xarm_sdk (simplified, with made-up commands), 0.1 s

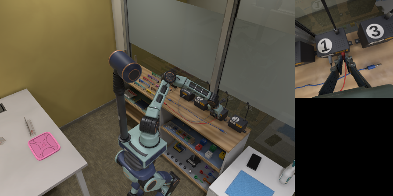R 634 -167 64, 45 -2 -89, -5 -100 0, 12. Base. Camera -691 -746 1351, 53 56 -63, 72 -69 -1
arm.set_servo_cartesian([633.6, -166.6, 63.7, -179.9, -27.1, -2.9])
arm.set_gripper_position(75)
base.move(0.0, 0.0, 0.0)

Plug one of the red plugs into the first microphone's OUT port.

arm.set_servo_cartesian([646.6, -165.2, 65.5, -179.9, -28.8, -2.8])
arm.set_gripper_position(0)
base.move(-0.1, 0.0, 0.0)
